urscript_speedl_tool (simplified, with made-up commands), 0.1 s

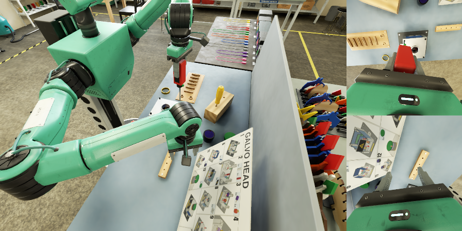R 22 533 273, 0 100 1, -98 0 -19, 74. L 17 381 577, 0 100 1, -56 0 -83, 42. Base. Camera 666, -2 75 66, 100 3 0

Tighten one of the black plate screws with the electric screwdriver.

right: speedl(in_tool([0.000, 0.000, 0.000, 0.00, 0.00, 0.00]), a=5)
right: rq_move(84)
left: speedl(in_tool([0.007, 0.007, 0.024, 0.00, 0.00, 0.00]), a=5)
left: rq_move(181)
set_base([0.000, 0.000, 0.00])
